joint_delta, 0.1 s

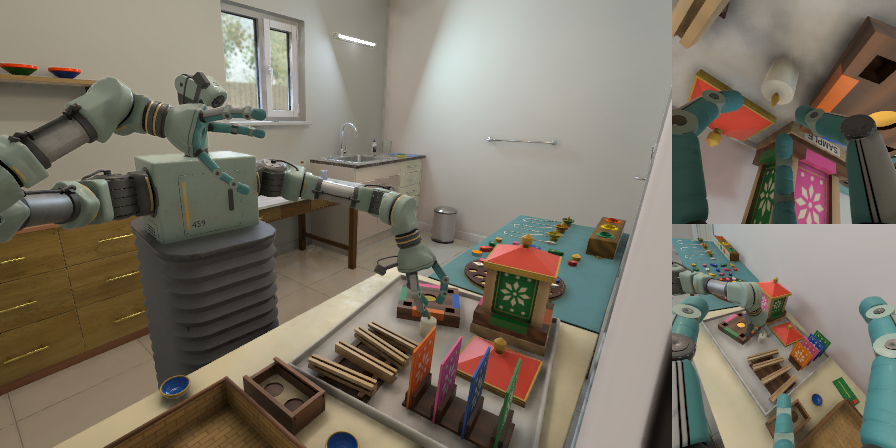R joints 97 44 -45 136 -122 76 -50, 403 -33 465, 53 80 -28, 77 -60 -23, 142, tips 0 -82 147, 71 41 147, -71 41 147. L joints 70 49 -65 102 94 -112 72, 587 322 90, 39 13 -91, -91 21 -35, 46, tips 0 21 147, 44 -25 146, -18 -11 147. Torso joints 327. Base. Camera 1003 -358 521, -71 63 -30, 66 75 1

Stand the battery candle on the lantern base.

L464505513495463547428499t500500500i500499500m501500500
